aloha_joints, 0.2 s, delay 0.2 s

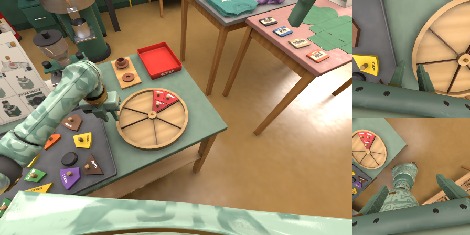R joints 134 46 -92 110 -103 132 -160, 362 -197 1285, 0 0 -100, 0 -100 0, 110. L joints 27 36 -28 107 93 -135 -85, 423 270 878, 2 -1 -100, 18 -98 1, 28. Torso joints 375. Base. Camera 122 6 1397, 53 4 -85, 8 -100 0
[0.478, 0.626, -0.491, 1.868, 1.625, -2.348, -1.490, 0.25, 2.347, 0.796, -1.603, 1.918, -1.791, 2.302, -2.789, 1.00, 0.375, 0.000, 0.000, 0.000]

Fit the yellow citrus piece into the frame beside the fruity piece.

[0.033, 0.897, -0.197, 2.150, 1.613, -2.142, -1.505, 0.25, 2.346, 0.797, -1.603, 1.920, -1.792, 2.301, -2.788, 1.00, 0.375, 0.000, 0.000, 0.000]
